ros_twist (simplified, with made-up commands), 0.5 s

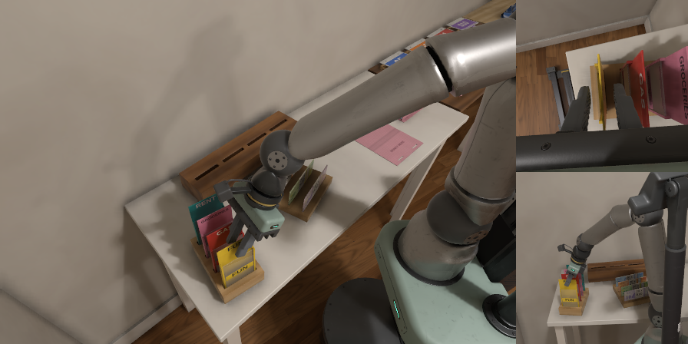R 503 48 176, 38 24 -89, 53 -85 0, 26. Base. Camera 464 369 726, -1 -69 -73, -100 2 -1

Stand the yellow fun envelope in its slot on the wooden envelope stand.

twist: {linear: {x: 0.007, y: 0.004, z: -0.016}, angular: {x: 0.00, y: 0.00, z: 0.00}}
gripper: {position: 0.026}
cmd_vel: {linear: {x: 0.000, y: 0.000}, angular: {z: 0.000}}
